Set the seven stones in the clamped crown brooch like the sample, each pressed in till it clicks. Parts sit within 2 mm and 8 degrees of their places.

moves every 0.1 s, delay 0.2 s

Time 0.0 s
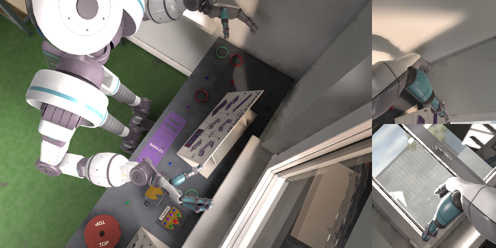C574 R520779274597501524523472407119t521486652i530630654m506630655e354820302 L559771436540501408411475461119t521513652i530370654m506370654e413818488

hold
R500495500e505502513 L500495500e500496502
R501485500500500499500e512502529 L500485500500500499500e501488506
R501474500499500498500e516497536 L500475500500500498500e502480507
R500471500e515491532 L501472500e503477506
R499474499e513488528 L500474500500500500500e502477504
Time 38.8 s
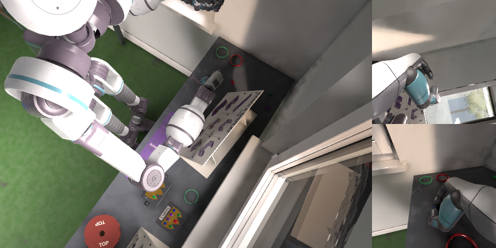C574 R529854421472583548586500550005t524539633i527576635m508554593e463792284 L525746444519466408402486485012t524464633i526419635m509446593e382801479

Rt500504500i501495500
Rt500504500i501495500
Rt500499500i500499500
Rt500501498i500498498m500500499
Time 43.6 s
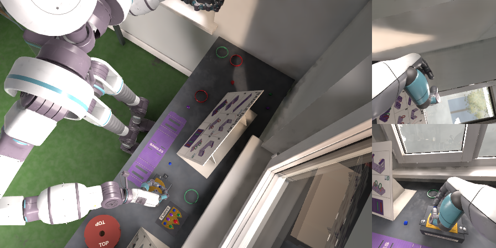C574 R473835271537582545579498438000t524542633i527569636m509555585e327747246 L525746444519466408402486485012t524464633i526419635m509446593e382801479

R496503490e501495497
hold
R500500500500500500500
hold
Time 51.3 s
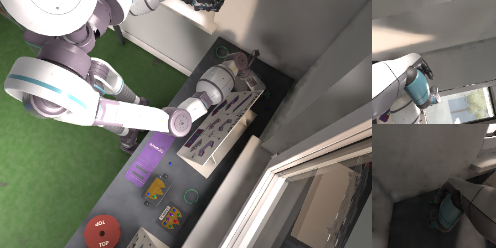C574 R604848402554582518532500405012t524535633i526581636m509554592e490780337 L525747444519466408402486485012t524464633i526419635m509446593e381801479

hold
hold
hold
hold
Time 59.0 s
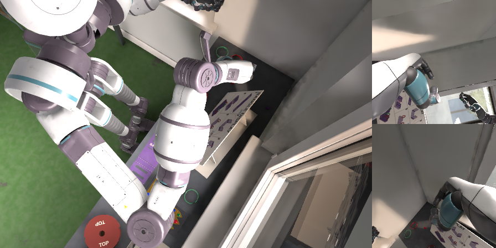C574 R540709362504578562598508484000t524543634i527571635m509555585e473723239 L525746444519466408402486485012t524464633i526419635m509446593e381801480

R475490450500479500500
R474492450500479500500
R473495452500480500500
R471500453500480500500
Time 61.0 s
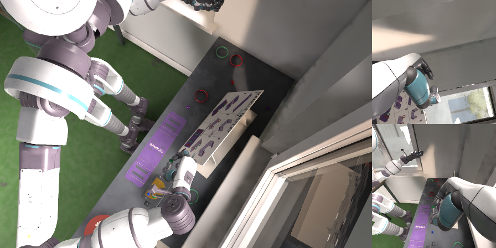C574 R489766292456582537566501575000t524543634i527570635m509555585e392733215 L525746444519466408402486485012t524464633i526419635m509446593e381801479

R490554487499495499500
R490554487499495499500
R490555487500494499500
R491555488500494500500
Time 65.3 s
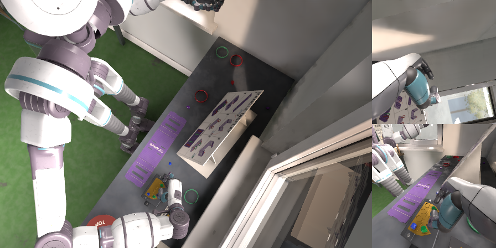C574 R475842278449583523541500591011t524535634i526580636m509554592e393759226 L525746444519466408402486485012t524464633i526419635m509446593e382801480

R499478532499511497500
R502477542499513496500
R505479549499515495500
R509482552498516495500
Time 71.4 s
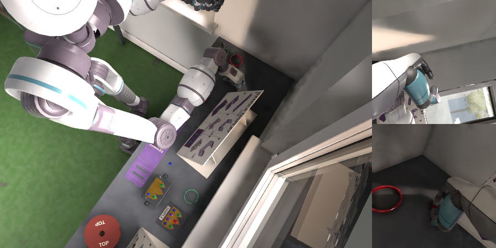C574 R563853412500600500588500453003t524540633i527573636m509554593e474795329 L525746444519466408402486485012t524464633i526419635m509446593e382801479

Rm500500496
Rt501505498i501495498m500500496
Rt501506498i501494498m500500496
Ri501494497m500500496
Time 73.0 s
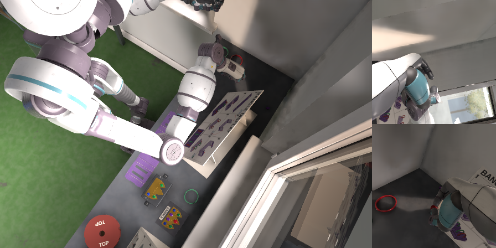C574 R556819406501600507593501464002t524541634i527572636m509555583e483784307 L525746444519466408402486485012t524464633i526419635m509446593e382801479

R486446484504494501500e504487478
R485446484504494501500t500502499e504487478
R484448483505493502500m500500501e508478472
R483448481505493502500e515460460
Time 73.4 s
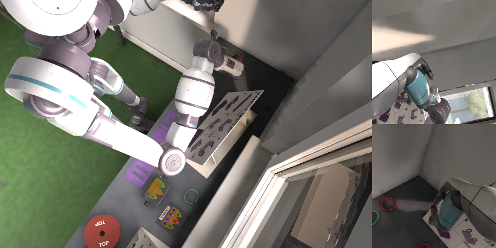C574 R551800400501599512596503471002t524541634i527572636m509555584e484780299 L525746444519466408402486485012t524464633i526419635m509446593e382801479

R483447478505493502500e514454456
R481450475506492502500e503467460
R479454472507490503500e491483462
R477457469508489503500e484489462
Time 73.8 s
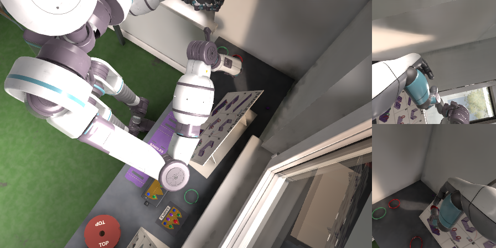C574 R543776391497598521598506483002t524541634i527572636m509555585e489763281 L525746444519466408402486485012t524464633i526419635m509446593e382801479

R476461465508489503500e476491457
R474469460509488504500e468494453
R473478455509487504500e458496449
R473487451508486505500
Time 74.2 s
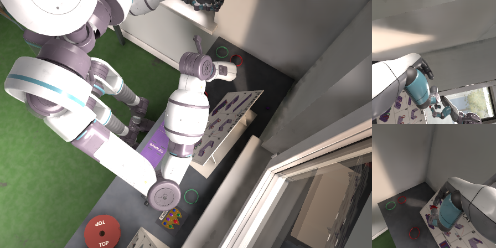C574 R534761380491595529599510497002t524541634i527571636m509555585e483760268 L525746445519466408402486485012t524464633i526419635m509446593e381801479

R473492449507487505500
R474498449506487504500
R474503449505488503500
R475504448504489503500
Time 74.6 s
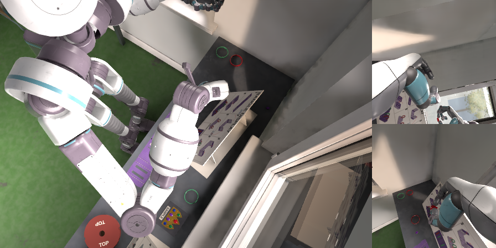C574 R521756357479591537597515519002t524541634i527571636m509555585e457758243 L525746444519466408402486485012t524464633i526419635m509446593e381801480

R475505448502490503500
R476506448501490502500
R476507449500490500500
R476506449499491499500
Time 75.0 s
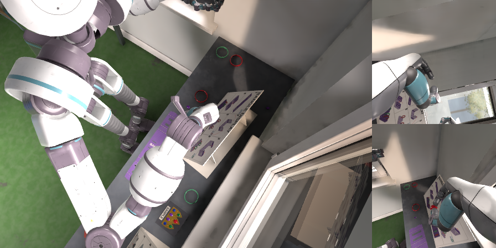C574 R512758338472589536593516532002t524541634i527571636m509555585e438755231 L525746444519466408402486485012t524464633i526419635m509446593e382801480

R475506449497492499500
R475506450496492498500
R474506451496493496500
R474507452495493495500
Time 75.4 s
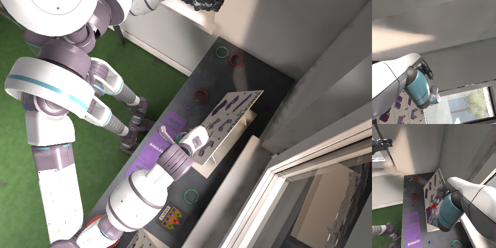C574 R500761314470591529588515544002t524541634i527571636m509555585e408741218 L525746444519466408402486485012t524464633i526419635m509446593e382801480

R474511455494494494500
R476515459494495494500
R477523463494496494500
R478532466494496493500
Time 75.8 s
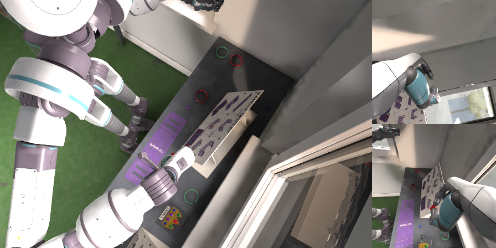C574 R490766294476595520585511551002t524541634i527571636m509555585e383719213 L524746444519466408402486485012t524464633i526419635m509446593e382801480

R480541470494496492500
R483546475495497492500
R486551481496498493500
R489553485496499494500
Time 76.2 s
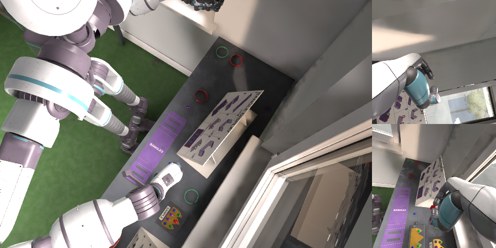C574 R482782281486598511583506555002t524541634i527571636m509555585e371693215 L524746445519466408402486485012t524464633i526419635m509446593e381801480

R491555488496499495500
R492555491496499495500
R493555492496500496500
R494555494497500496500
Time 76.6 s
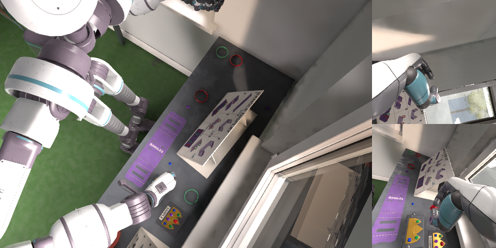C574 R478805275493600505583503556002t524541634i527571636m509555585e371696214 L525746444519466408402486485012t524464633i526419635m509446593e382801480

R495554495497499496500
R496551496497499496500
R497543497
R497534498498500498500
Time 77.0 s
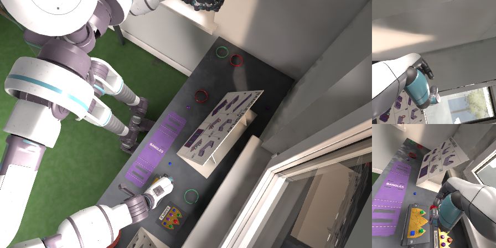C574 R476828273498600502582501557002t524541634i527571636m509555585e372710214 L525746444519466408402486485012t524464633i526419635m509446593e382801480

R498520499
hold
hold
R500500499
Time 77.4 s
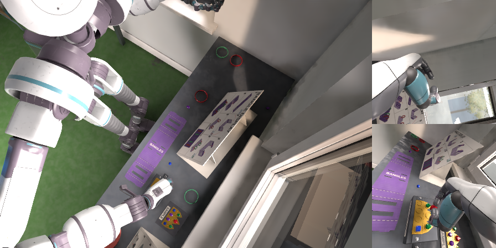C574 R475837273500600500582500557002t524541634i527571636m509555585e372717215 L525746444519466408402486485012t524464633i526419635m509446593e382801480

hold
hold
hold
R497500497500502500500
R494501494500504500500
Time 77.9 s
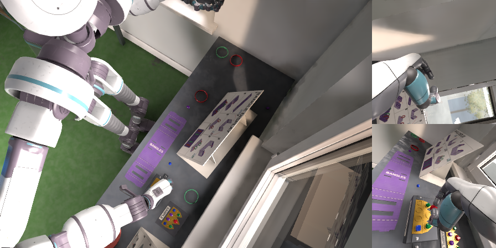C574 R475837272500600500582500557002t524541634i527571636m509555585e372717215 L525746444519466408402486485012t524464633i526419635m509446593e382801479

R492503494500505500500
R493505495500504500500
R496507496500503500500
R499508498
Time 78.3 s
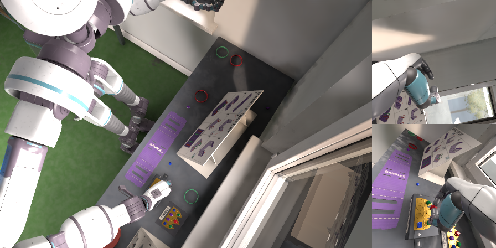C574 R473838270500600500585500553002t524541634i527571636m509555585e372714215 L525746444519466408402486485012t524464633i526419635m509446593e382801479

R500507500
R500505500
R500503500
Ri501498499
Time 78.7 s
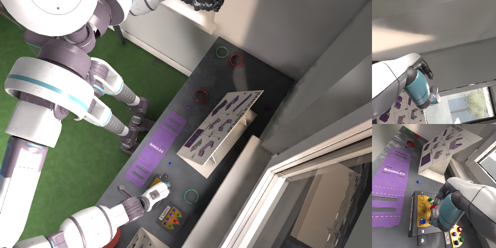C574 R472841269500600500586500551002t524541634i527571636m509555585e372715215 L525746444519466408402486485012t524464633i526419635m509446593e382801480

R500501500t500501500i500499500
R500501500t500499500i500501500
hold
Rt500498500i500502500
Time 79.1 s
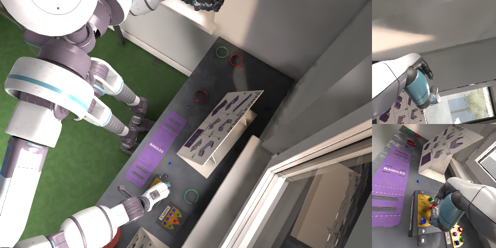C574 R472842269500600500586500551002t524541634i527571636m509555585e372716215 L525746444519466408402486485012t524464633i526419635m509446593e382801480

hold
Rt500495500i499503500
Rt500491502i499508500m500500502
Rt500490502i499507499m500499505
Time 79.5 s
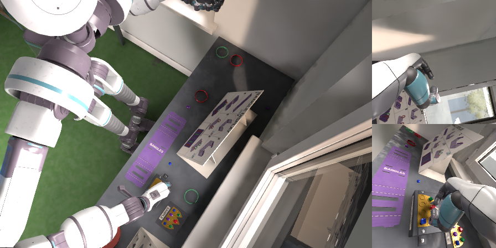C574 R472842270500600500586500551004t524540633i527573636m509555585e372716215 L525746444519466408402486485012t524464633i526419635m509446593e382801480

Rt500492500m500500506
Rt500494500m500500505
Rt499496500
Rt499497501m500500502
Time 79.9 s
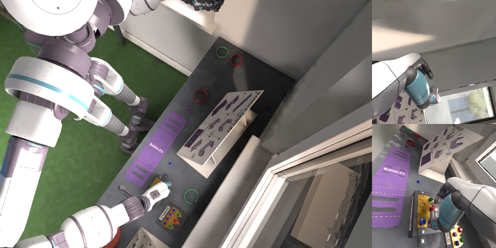C574 R472841270500600500586500551014t525533633i526580635m509554590e372716215 L525746445519466408402486485012t524464633i526419635m509446593e382801480

Rt499498501
hold
hold
Rt499499501
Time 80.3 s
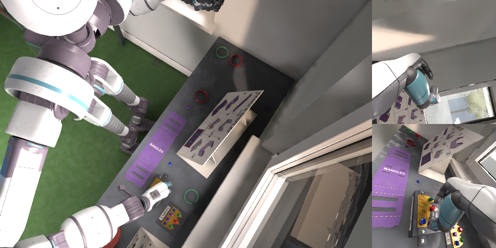C574 R472842270500600500586500551015t525532632i526581635m509554593e372716215 L525746444519466408402486485012t524464633i526419635m509446593e382801479

hold
hold
R498500503501501500500t499499501 L503506497502502500500
R495498507502503501500 L507515493506504500500
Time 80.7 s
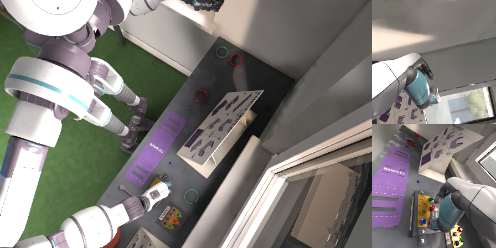C574 R472842270500600500586500551015t525533632i526581635m509554593e372716215 L525746444519466408402486485012t524464633i526419635m509446593e382801479

R493487507504506502500t499500500 L508527490510506500500
R493471504507509503500t500502500 L507539488512506499500
R493457498508512504500t500503500 L506546486514506499500
R493450494509514504500t501503500 L506550485516506499500
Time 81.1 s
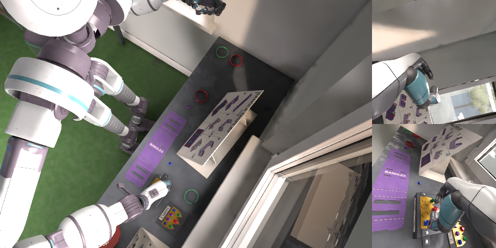C574 R470838272498600504589500545015t523532633i526581635m509554593e371709214 L527755441513475404401488490012t524464633i526419635m509446593e386801483

R494448491510514504500 L508548484517505498500
R496450489511514504500 L511546484517504497500
R498458488511514503500 L513541484517504497500
R500468489509513502500e536432510 L514534485516504498500
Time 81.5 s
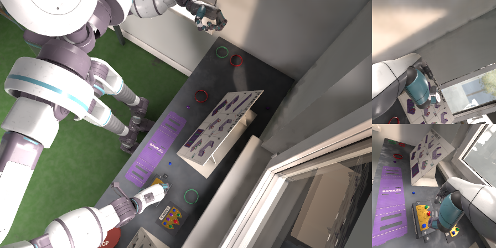C574 R467820270495599516596500529012t524535633i526581635m509554593e372688215 L529774435506493400400491495012t524464633i526419635m509446593e389801485

R502475490509511502500e543441512 L515529486515503498500
R503478489509512501500e544449514 L518528484515504497500
R504480487511514501500e539458514 L523530481517505497500
R507481482512516500500e528470512 L528527478518505496500
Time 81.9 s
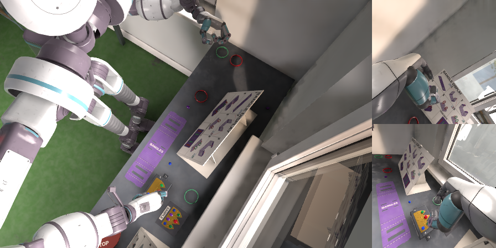C574 R467803265496595531600501509012t524535633i526581635m509554593e389655221 L535791428499517402400497500012t524464633i526419635m509446593e399802491

R509485479512516500500 L530527477519506496500
R509488476512516499500 L531526476519507496500
R511487473512516498500 L532522475518508496500
R513484470511516497500 L532521475517509496500
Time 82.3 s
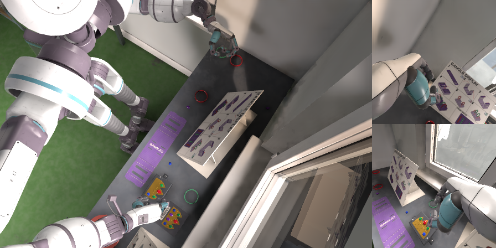C574 R470796260503589545599502489012t524535633i526581635m509554593e396646224 L545803420493538408400500508012t524465633i526419635m509446593e413802496

R516480467511516496500 L532521475517509495500
R517477463510516495500 L531520476516510495500
R517476461509516494500e496495503 L530520476515511495500e553497492
R515479464508513495500e496497502 L529519477514512494500e552497488
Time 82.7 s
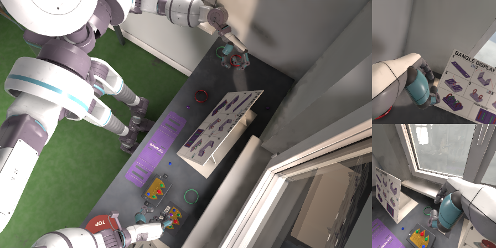C574 R478787246520579558593502464012t524535633i526581635m509554593e398642227 L560815409483562424403503524012t524465633i526419635m509446593e442800499

R512483471506510496500e496499501 L528519477514513494500e550496487
R508490482503507497500e496500500 L527519479513514494500e548494486
R504495492e497500500 L526517481512514494500
L524517483511514494500
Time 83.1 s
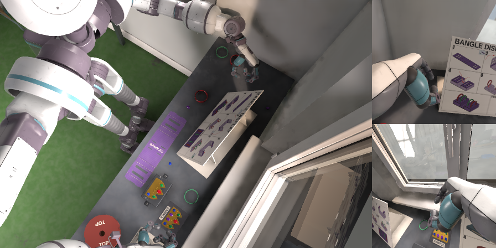C574 R484778232535571561586501449012t524535633i526581635m509554593e397641227 L571824399476577442410504543012t524465633i526419635m509446593e464799494

L522517484510515494500
L522515484510515493500
L521514486510515493500
L520514487509516493500
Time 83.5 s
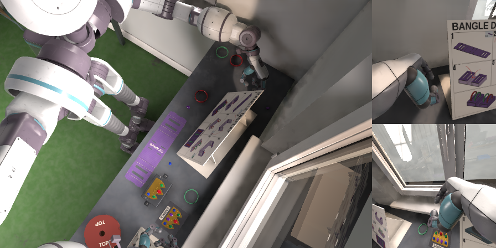C574 R485778231537571560585500448012t524535633i526581635m509554593e396641227 L581832393472587460422503562012t524465633i526419635m509446593e481795486

L520512489508516492500
L520511491508516492500
L520509493507515491500
L520507493507515491500
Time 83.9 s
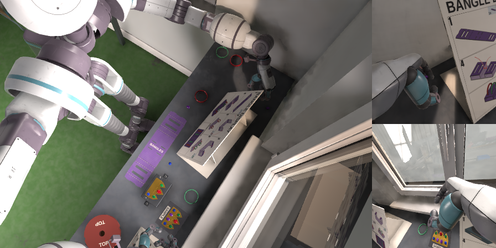C574 R485778231537571560585500448012t524535633i526581635m509554593e396641227 L590838388474594478439501579012t524465633i526419635m509446593e494791478

L519506494506516491500
L519504495506516490500
L518504497505515489500
L516504497505515488500
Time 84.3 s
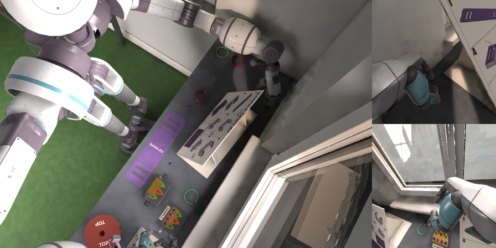C574 R485778231537571560585500448012t524535633i526581635m509554593e396641227 L599841386483598492459500591012t524465633i526419635m509446593e504787470

L514504498504515488500
L512503498503514488500
L509504498502512488500
L506505498501510488500
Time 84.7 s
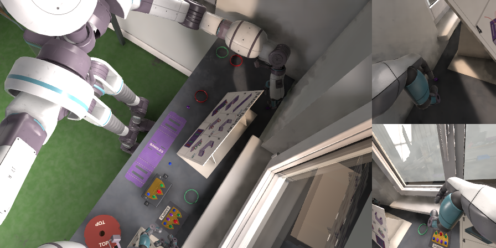C574 R485778231537571560585500448012t524535633i526581635m509554593e396641227 L605843385497600500478500597012t524465633i526419635m509446593e508785467

L503505498501509490500
L501503499501506494500
L500501500500502497500
hold
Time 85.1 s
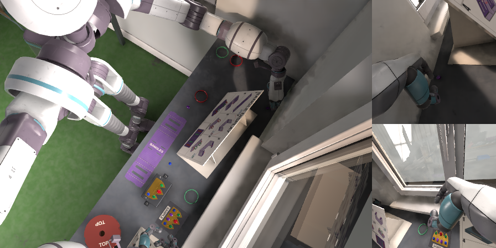C574 R485778231537571560585500448012t524535633i526581635m509554593e396641227 L609845384514599501495500600012t524465633i526419635m509446593e508785467

hold
hold
hold
hold
L498504491
